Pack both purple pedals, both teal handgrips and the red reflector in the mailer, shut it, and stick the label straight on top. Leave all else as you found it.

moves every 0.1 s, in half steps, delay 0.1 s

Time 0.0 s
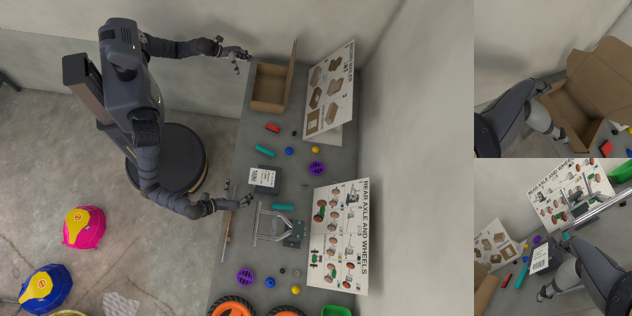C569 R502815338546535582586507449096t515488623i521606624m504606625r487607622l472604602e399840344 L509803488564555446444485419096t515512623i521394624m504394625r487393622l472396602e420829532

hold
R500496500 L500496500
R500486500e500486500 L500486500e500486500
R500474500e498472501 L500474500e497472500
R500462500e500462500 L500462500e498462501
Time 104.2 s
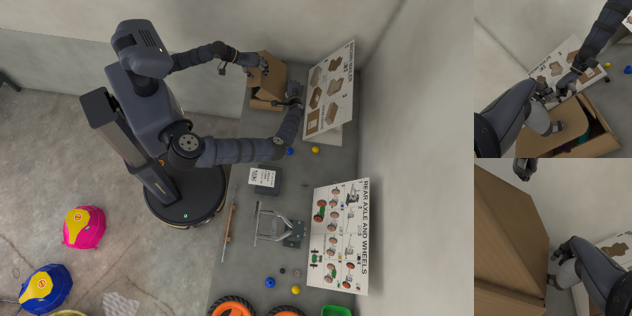C569 R562824468491585552519451585017t515524624i515569625m506544575r490541566l478540559e533758360 L524795468545589495411545511054t514488624i521418626m504419625r488420622l472417609e413800486

L503558500497500479500
L512548498496500474500i500501500
L519532497498500476500
L516518500498500486500
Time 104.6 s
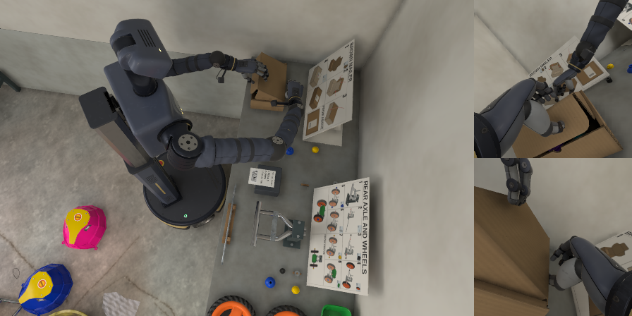C569 R562824468492585552519451585017t514525624i515569625m506544575r490541566l478540559e533758360 L526805467557582493419558510055t515489624i521418626m504419625r487418622l473416609e404803482

L507508499
Rt502499500 Lt500498501
hold
Rt503499501 Lt500497501
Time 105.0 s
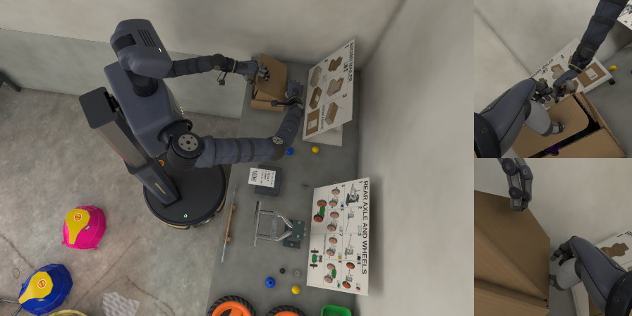C569 R562824468492585552519451585017t513525624i515569625m506544575r490541566l478540559e533758360 L528806467560579492421561510056t515489624i521419626m504419625r487418622l473416609e403804481

L502506499500498500500t500497500
L500512500
Rt504499500 L499520498501498504500t500497500
L499528498501500507500t500497500
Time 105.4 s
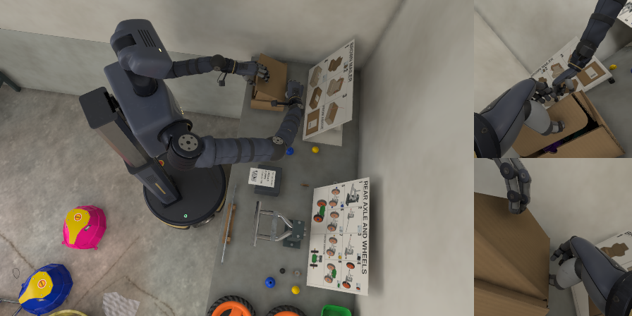C569 R562823468491585552519451585017t514524625i515569625m506544575r490541566l478540559e533758360 L527807467560580493421560509055t515488625i521419626m504418625r487418622l473416609e403804480

L500526500501500510500
Rt504499500 L498520501502500512500
L498510501503500521500
L496504501504500533500i499501500
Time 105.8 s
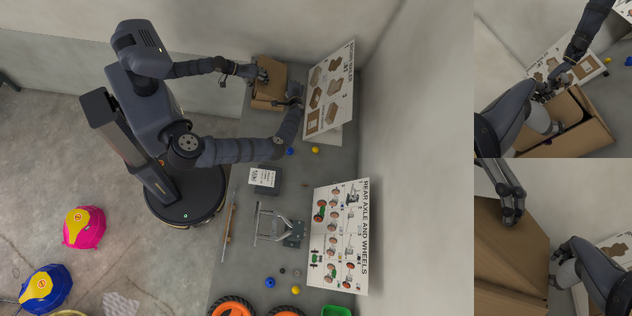C569 R562824468492585552519451585017t514525624i515569625m506544575r490541566l478540559e533758360 L526813467552585494416553510055t515488625i521418625m504418625r487418622l473416609e404804480

L496504501504500539500t500498499r500503500l500503500
L496508501504500539500t500495499i500503500m500502500r500506500l500505500
L496514501504500539500t500494500i500504500r500505500l500505500
L494520500504500536500t500502500i501500500m500501500r500498500l500497500
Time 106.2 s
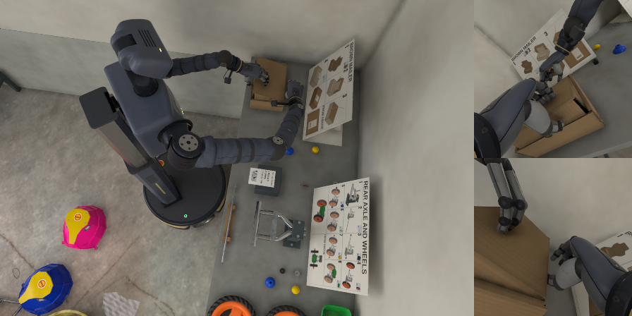C569 R562824468491585552519451585018t517524624i515569625m506544575r490541566l478540559e533758360 L525814468527596497404527511051t515485624i521419625m504418625r487422622l473420609e413802483

L494524500503500529500i500499500l500496500
L496526501503500521500i500498500m500501500
Rt500501500 L497524500502500512500m500502500
L497522500501500504500
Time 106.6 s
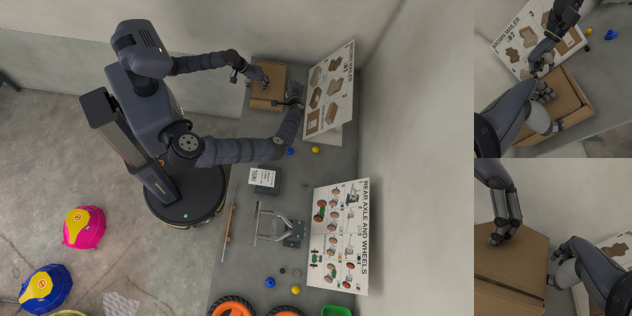C569 R562824468491585552519451585018t517524624i515569625m506544575r490541566l478540559e533758360 L523819468508600499401508512055t515487624i521418626m504418625r487419622l473416609e421800484

Rt499501500 Lm500502501
L498510501500500503500
Rt499500500 Li500501500
hold
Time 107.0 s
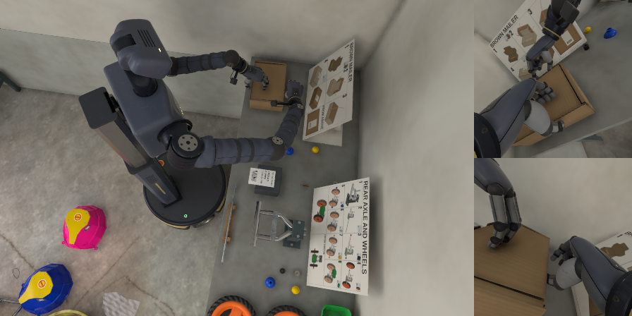C569 R562824468491585552519450585017t516524624i515569625m506544575r490541566l478540559e533758360 L523820468508600499401508512055t515487624i521418625m504418625r487419622l473416609e421800484

R501498502t499500500 L497508500t500495500i500504500m500505500r500504500l500504500
R503488500 L493496498i500505500r500505500e499504493
R504472499 L485484489500500500500t500495500i500505500r500505500l500504500
R498446494502500496500 L475474455501498492500t500496500i500505500m500505500r500505500l500504500
R488424489504500492500 L465472422501494483500t500497500i500505500m500505500r500504500l500504500
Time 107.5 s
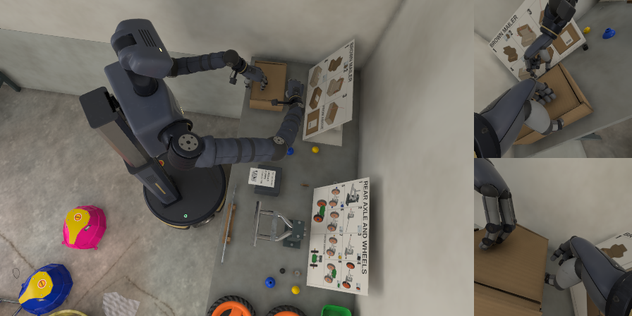C569 R562822468491585552519451585017t515524624i515569625m506544575r490541566l478540559e534756359 L522820467507600499401507511047t515484624i521422625m504422625r487423622l473420609e421801483

R483412486504500489500 L467484399501492476500t500497500l500504500
R479408484505500488500 L472494393499492472500t500493499i500504499
R477410485505500488500 L476502392499492472500t500498500i500501500
R478410487505500488500 L479506392501492473500t500494499i500504499m500502499e453518438
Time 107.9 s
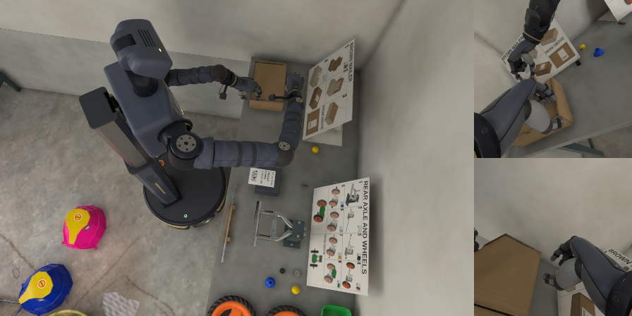C569 R559802465498584554516447583017t515524624i515569625m506544575r490541566l478540559e538746349 L515815447524597500403524506036t515479624i521428625m504428625r487427622l473425609e411807471

R477414488507500489500 L480508391501492473500t500502501i500499501m501500500e462510461
R478422490505500490500 L482508392499492472500m500499500e458510438
R482444494502500493500 L485510392499492472500m500499501e449508407
R487464498502500496500 L486512391499492472500i500499500e446500391
